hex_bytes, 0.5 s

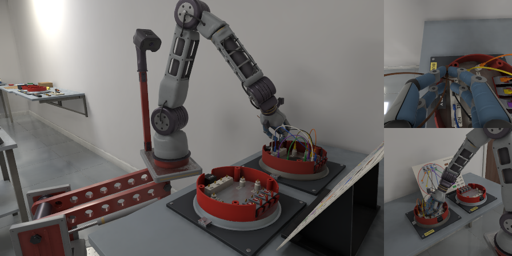R 353 317 987, 46 79 41, 68 -1 -74, 0, tips 20 -9 144, 18 6 144, -18 12 146, -18 -10 146. Base. Camera 414, -1 27 96, 100 2 0

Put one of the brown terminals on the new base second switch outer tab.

7CF86183B833808805FFF800800800800800800800800800800800800800800800
